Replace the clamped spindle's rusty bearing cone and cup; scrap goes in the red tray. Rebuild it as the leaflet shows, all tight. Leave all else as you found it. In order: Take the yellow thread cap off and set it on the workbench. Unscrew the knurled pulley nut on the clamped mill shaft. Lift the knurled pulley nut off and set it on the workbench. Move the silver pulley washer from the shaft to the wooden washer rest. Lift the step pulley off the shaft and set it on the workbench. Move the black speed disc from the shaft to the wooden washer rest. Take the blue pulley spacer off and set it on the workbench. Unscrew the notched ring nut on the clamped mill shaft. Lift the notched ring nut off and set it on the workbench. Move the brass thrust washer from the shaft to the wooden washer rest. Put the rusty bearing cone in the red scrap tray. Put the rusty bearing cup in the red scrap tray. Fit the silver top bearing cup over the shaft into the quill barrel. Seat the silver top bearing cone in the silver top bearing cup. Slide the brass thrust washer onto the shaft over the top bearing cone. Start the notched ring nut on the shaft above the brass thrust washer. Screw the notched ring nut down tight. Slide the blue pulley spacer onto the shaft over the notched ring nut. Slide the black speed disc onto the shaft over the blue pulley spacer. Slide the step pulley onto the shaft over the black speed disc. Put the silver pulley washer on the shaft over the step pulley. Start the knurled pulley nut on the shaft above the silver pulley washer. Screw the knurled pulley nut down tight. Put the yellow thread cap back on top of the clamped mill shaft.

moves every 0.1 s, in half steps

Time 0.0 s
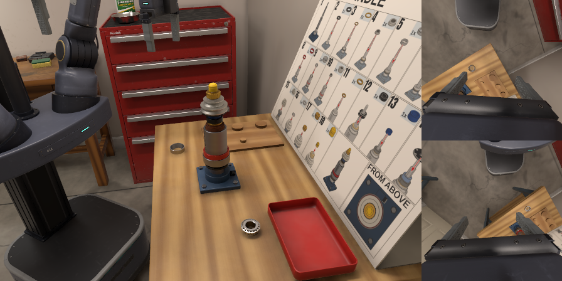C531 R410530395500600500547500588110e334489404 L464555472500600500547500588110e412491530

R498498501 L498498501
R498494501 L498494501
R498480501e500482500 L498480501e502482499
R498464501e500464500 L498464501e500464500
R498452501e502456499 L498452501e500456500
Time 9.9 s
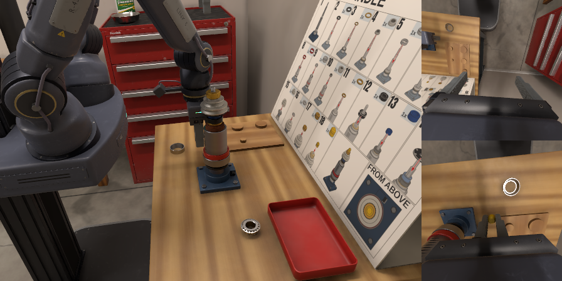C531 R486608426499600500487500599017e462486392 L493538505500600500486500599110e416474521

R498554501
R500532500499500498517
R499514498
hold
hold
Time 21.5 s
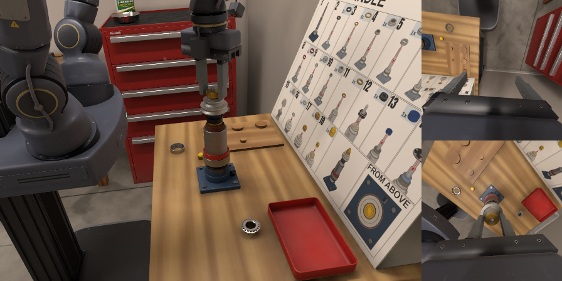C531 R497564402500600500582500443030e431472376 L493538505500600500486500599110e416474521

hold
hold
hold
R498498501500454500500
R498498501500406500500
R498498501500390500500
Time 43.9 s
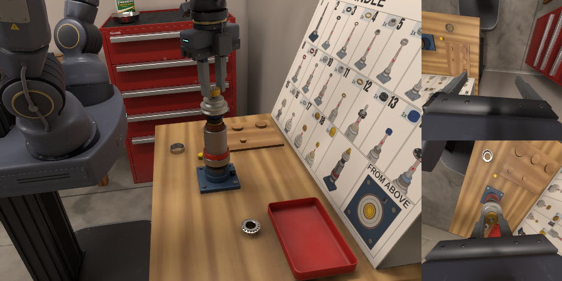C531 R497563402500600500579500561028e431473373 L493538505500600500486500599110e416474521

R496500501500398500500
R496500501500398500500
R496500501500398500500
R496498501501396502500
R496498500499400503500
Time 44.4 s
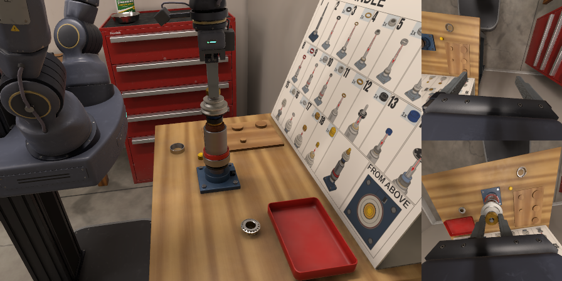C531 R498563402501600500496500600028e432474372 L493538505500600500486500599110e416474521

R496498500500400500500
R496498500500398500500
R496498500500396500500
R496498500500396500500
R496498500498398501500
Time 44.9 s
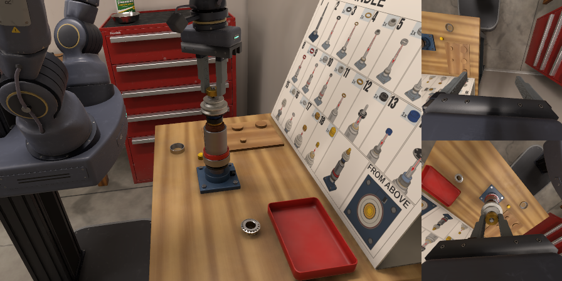C531 R497563402500600500412500547028e432474370 L493538505500600500486500599110e416474521

R496498500498398501500
R497498499500404500500
R497496499500442500500
R497492499500480500500
hold
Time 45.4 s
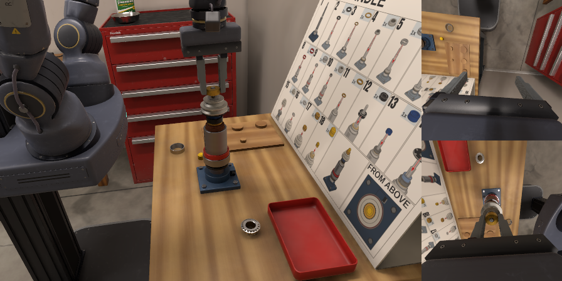C531 R497563402500600500401500484028e432475369 L493538505500600500486500599110e416474521

R498496501500500500500
hold
hold
hold
R497494499500516500500
R497492499500532500500
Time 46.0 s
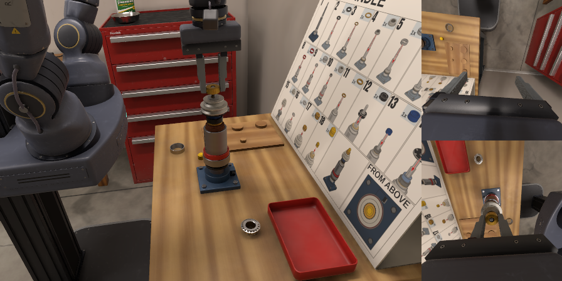C531 R497562402500600500401500488028e432475369 L493538505500600500486500599110e416474521

R498488501500538500500
R498486501500538500500
R497484499500536500500
R497482499500536500500
R499476498500538500500
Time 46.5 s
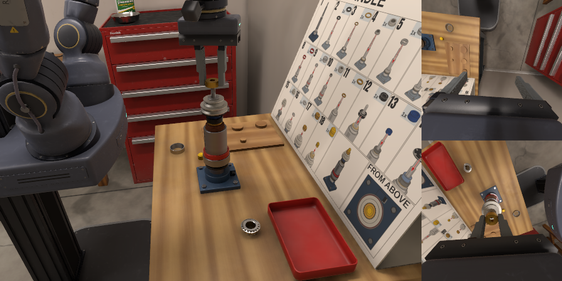C531 R497558402500600500403500523028e430474370 L493538505500600500486500599110e416474521

R500474500500536500500
R503474497500536500500
R506476493500536500500
R510480487500538500500
R515484483499538498500
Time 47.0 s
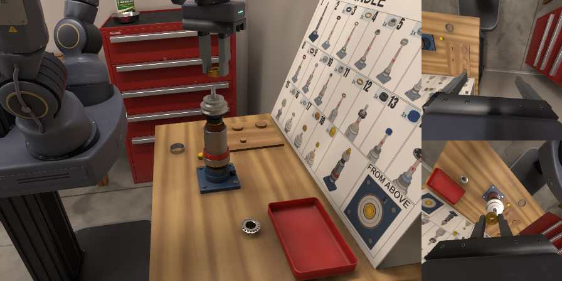C531 R499552400500600500419500558028e429474370 L493538505500600500486500599110e416474521

R519490482499536498500
R522494478500536500500
R525496475500536500500
R528496472500538500500
R528498472500538500500
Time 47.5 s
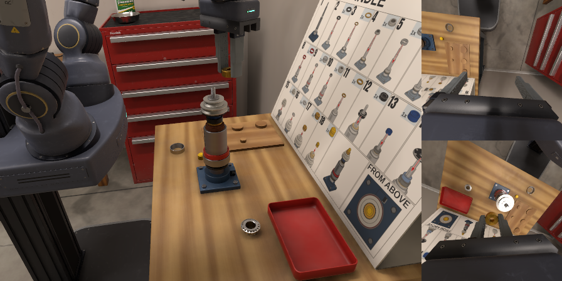C531 R507551393500600500444500583028e433475370 L493538505500600500486500599110e416474521

R529500471500538500500
R528504474499536498500
R526510474499536498500
R522514478500536500500
R519522482500534500500
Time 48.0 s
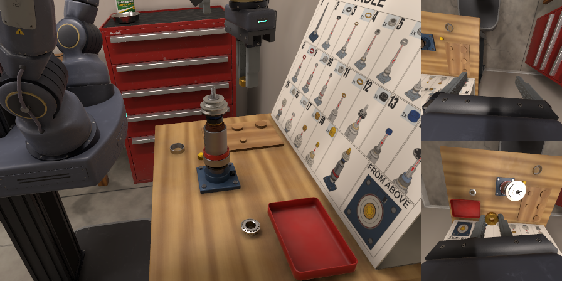C531 R514554387500600500475500597028e439477371 L493538505500600500486500599110e416474521

R517540483499526498500
R513562484500516500500
R507584491500506500500
R504598499499498498500
R498606501499494498500
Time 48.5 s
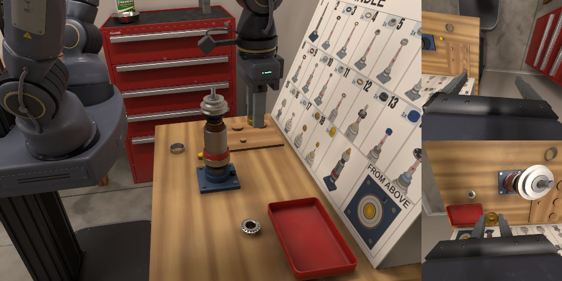C531 R517575384500600500484500599028e447480371 L493538505500600500486500599110e416474521

R497606499500492500500
R497606499500492500500e551536493
R498604501500492500500
R496604501500498500500
R498602501499504498500
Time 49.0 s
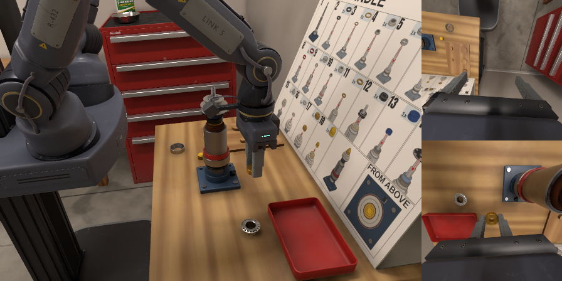C531 R517604384499600500479500598028e461490371 L493538505500600500486500599110e416474521

R498588501499508498500
R497572499502510499500
R498546501502510499500
R498530501500508500518
R498512501
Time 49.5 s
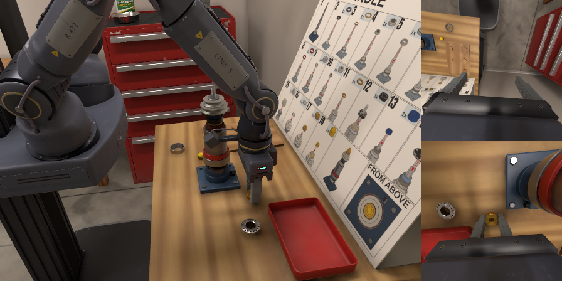C531 R517620384500600500487500599028e470499372 L493538505500600500486500599110e416474521

R498502501499502498500
hold
R498498501500500500500
R500498500
hold
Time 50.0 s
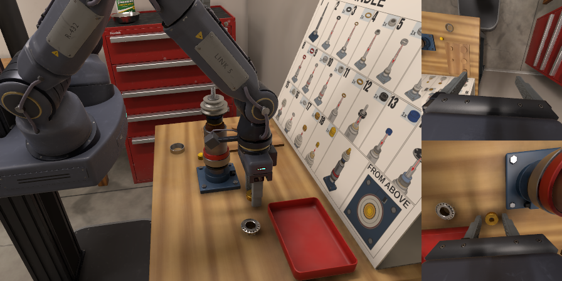C531 R517620384500600500487500599046e471499372 L493538505500600500486500599110e416474521

hold
R498482501
R498462501
R498436501
R498414501500500500489
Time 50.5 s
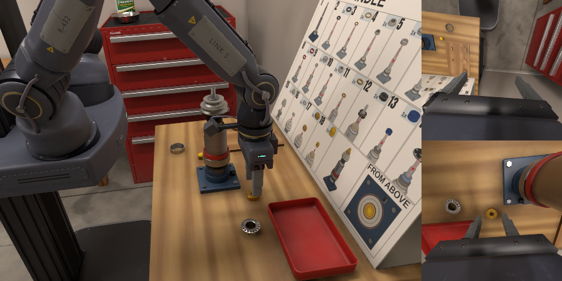C531 R517612384500600500487500599046e467495372 L493538505500600500486500599110e416474521

R497400499
R497398499
R500394500
R498396501
R498394501
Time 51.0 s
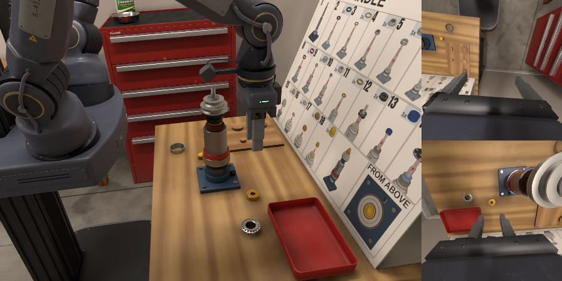C531 R517582384500600500487500599035e452483371 L493538505500600500486500599110e416474521

R498396501
R496396501
R492398507
R478410520
R461428537
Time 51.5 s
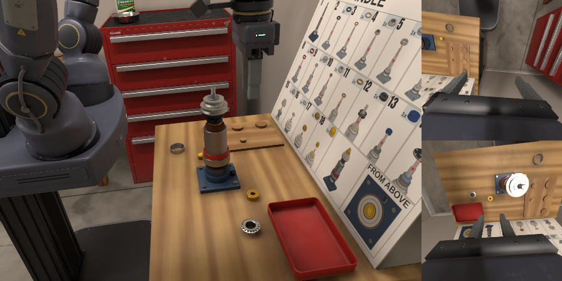C531 R515558386500600500487500599035e441477372 L493538505500600500486500599110e416474521

R440460554
R428486563
R431508560
R448524547
R469542530
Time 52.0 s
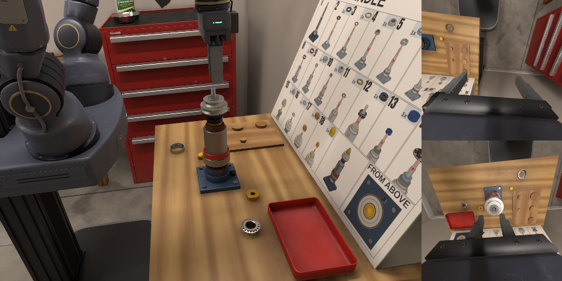C531 R498556401500600500487500599035e430473372 L493538505500600500486500599110e416474521

R486552512
R494546502
R497530499
R498520501
R498514501
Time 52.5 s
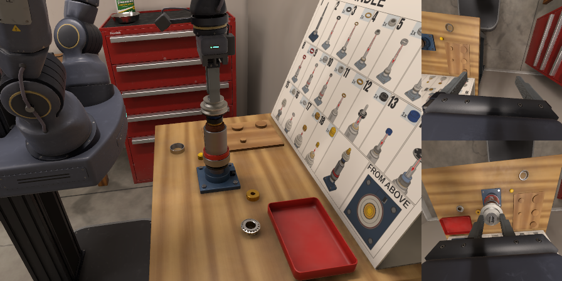C531 R497566402500600500487500599035e433474372 L493538505500600500486500599110e416474521

R497508499
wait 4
R497502499
R497500499500500500465
hold
hold
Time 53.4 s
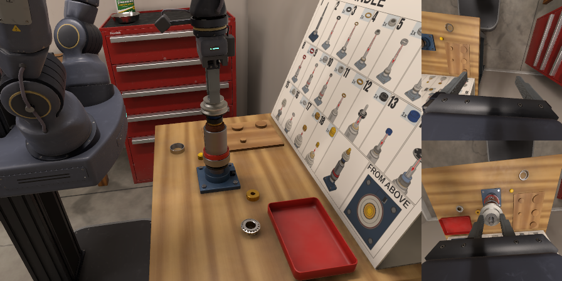C531 R497566402500600500487500599035e433474372 L493538505500600500486500599110e416474521

hold
hold
hold
hold
hold
R498488501
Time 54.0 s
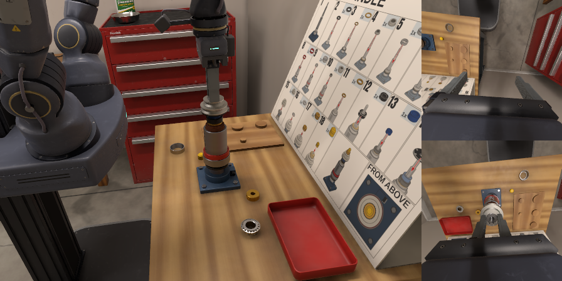C531 R497566402500600500487500599024e433474372 L493538505500600500486500599110e416474521

R498474501
R500452500
R500440504
R508444520
R519458542
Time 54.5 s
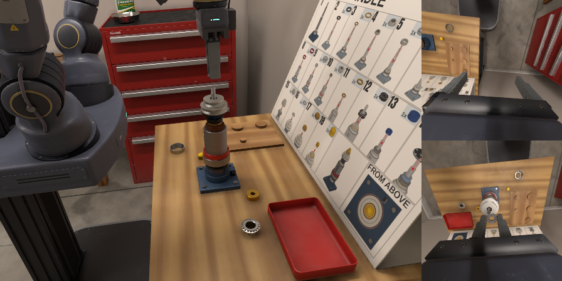C531 R498554404500600500487500599024e430473372 L493538505500600500486500599110e416474521

R529492562
R535524572
R531558567
R527580556
R522590549
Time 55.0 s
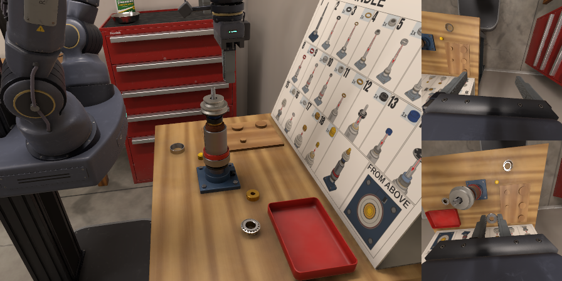C531 R507566422500600500487500599024e445477381 L493538505500600500486500599110e416474521

R522594549
R524592549e571538536
R524590549
R522592549
R523590547
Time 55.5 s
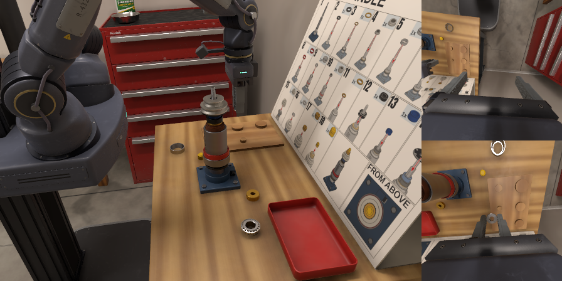C531 R513589434500600500487500599024e463487392 L493538505500600500486500599110e416474521

R520592544
R517590536
R509584522
R504566509
R501546502
